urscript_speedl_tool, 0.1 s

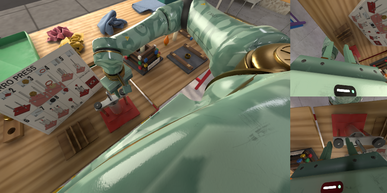R -104 415 246, 0 100 1, -68 0 -73, 43. L -445 260 15, 0 100 0, 15 0 99, 33. Base. Head -39 62. Camera 613, 0 88 47, 100 0 0

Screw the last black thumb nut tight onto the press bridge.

speedl(in_tool([0.006, -0.003, 0.008, 0.04, 0.06, -1.94]), a=5) # right
rq_move(156) # right
speedl(in_tool([0.000, 0.000, 0.000, 0.00, 0.00, 0.00]), a=5) # left
rq_move(178) # left
set_base([0.000, 0.000, 0.00])
set_head([0.00, 0.00])
